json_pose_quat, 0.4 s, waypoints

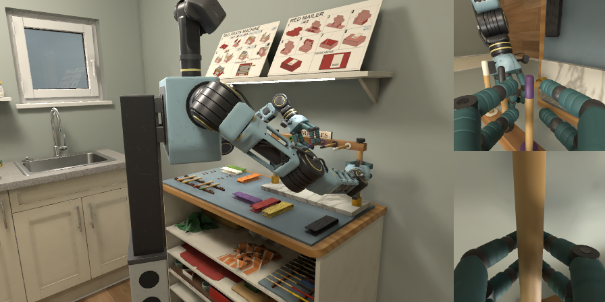R 704 47 1059, 69 72 0, -72 69 0, 5, tips 19 -10 131, 19 11 131, -19 10 131, -19 -10 131. L 544 134 1150, 31 -64 -71, -31 64 -71, 23, tips 19 19 131, 19 -20 131, -19 -20 131, -19 19 131. Base. Camera -85 -911 1368, 25 95 -20, 96 -26 -2
{"right": {"position": [0.704, 0.047, 1.059], "rotation": [0.649, -0.278, 0.651, 0.280], "gripper": 0.005, "thumb": [0.019, -0.010, 0.131], "index": [0.019, 0.011, 0.131], "middle": [-0.019, 0.010, 0.131], "ring": [-0.019, -0.010, 0.131]}, "left": {"position": [0.544, 0.134, 1.150], "rotation": [0.085, -0.207, 0.901, -0.372], "gripper": 0.023, "thumb": [0.019, 0.019, 0.131], "index": [0.019, -0.020, 0.131], "middle": [-0.019, -0.020, 0.131], "ring": [-0.019, 0.019, 0.131]}, "base": [0.000, 0.000, 0.000]}

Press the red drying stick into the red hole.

{"right": {"position": [0.703, 0.047, 1.059], "middle": [-0.019, 0.010, 0.132]}, "left": {"position": [0.533, 0.153, 1.159], "rotation": [0.095, -0.181, 0.906, -0.371], "thumb": [0.019, 0.020, 0.131], "middle": [-0.019, -0.021, 0.131], "ring": [-0.019, 0.020, 0.131]}}
